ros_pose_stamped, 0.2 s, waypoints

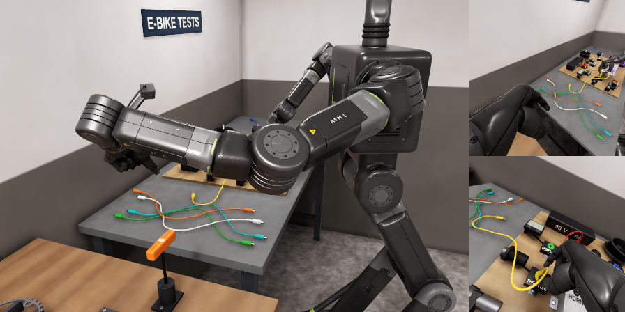R 294 -368 902, 9 26 -96, 94 -33 -1, 8, tips 15 31 124, 15 64 125, 6 43 68, -10 41 61, -22 40 55. L 542 230 1114, -44 -37 -82, -65 76 0, 11, tips 15 -29 125, 15 -66 126, 6 -44 74, -10 -40 66, -21 -39 60. Base. Camera 321 979 1421, 4 -94 -35, -100 -3 -2
right_pose: {position: {x: 0.2938, y: -0.3677, z: 0.9017}, orientation: {x: -0.809, y: -0.571, z: -0.112, w: 0.082}}
right_gripper: {position: 0.0077}
right_thumb: {thumb_x: 0.0155, thumb_y: 0.0306, thumb_z: 0.1240}
right_index: {index_x: 0.0152, index_y: 0.0636, index_z: 0.1251}
right_middle: {middle_x: 0.0064, middle_y: 0.0429, middle_z: 0.0681}
right_ring: {ring_x: -0.0100, ring_y: 0.0411, ring_z: 0.0607}
right_little: {little_x: -0.0220, little_y: 0.0398, little_z: 0.0548}
left_pose: {position: {x: 0.5416, y: 0.2305, z: 1.1144}, orientation: {x: 0.328, y: -0.896, z: 0.103, w: 0.281}}
left_gripper: {position: 0.0114}
left_thumb: {thumb_x: 0.0152, thumb_y: -0.0287, thumb_z: 0.1245}
left_index: {index_x: 0.0154, index_y: -0.0664, index_z: 0.1257}
left_middle: {middle_x: 0.0065, middle_y: -0.0436, middle_z: 0.0741}
left_ring: {ring_x: -0.0100, ring_y: -0.0403, ring_z: 0.0660}
left_little: {little_x: -0.0211, little_y: -0.0388, little_z: 0.0595}
base: {forward: 0.0000, left: 0.0000, turn_left: 0.000}

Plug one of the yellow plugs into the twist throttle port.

right_pose: {position: {x: 0.2941, y: -0.3677, z: 0.9016}, orientation: {x: -0.809, y: -0.571, z: -0.113, w: 0.083}}
right_gripper: {position: 0.0075}
right_thumb: {thumb_x: 0.0151, thumb_y: 0.0302, thumb_z: 0.1244}
right_index: {index_x: 0.0153, index_y: 0.0631, index_z: 0.1251}
right_middle: {middle_x: 0.0059, middle_y: 0.0429, middle_z: 0.0700}
right_ring: {ring_x: -0.0100, ring_y: 0.0416, ring_z: 0.0634}
right_little: {little_x: -0.0210, little_y: 0.0389, little_z: 0.0590}
left_pose: {position: {x: 0.5416, y: 0.2303, z: 1.1144}, orientation: {x: 0.328, y: -0.896, z: 0.103, w: 0.282}}
left_gripper: {position: 0.0112}
left_thumb: {thumb_x: 0.0154, thumb_y: -0.0288, thumb_z: 0.1245}
left_index: {index_x: 0.0152, index_y: -0.0663, index_z: 0.1257}
left_middle: {middle_x: 0.0064, middle_y: -0.0436, middle_z: 0.0742}
left_ring: {ring_x: -0.0101, ring_y: -0.0402, ring_z: 0.0658}
left_little: {little_x: -0.0207, little_y: -0.0391, little_z: 0.0594}
